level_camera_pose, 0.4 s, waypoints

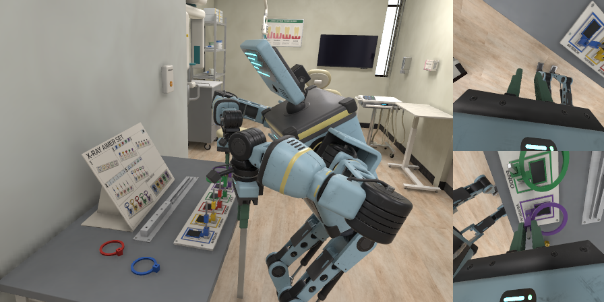R 30 495 1191, 0 100 -1, -98 0 20, 13. L 54 434 691, -1 100 -1, -11 0 99, 26. Base. Camera 605, 1 33 94, 100 -3 0
R508624548500600499402500520013 L513608423499600499489500599026 B500500500

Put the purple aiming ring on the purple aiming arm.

R508624548500600499402500520030
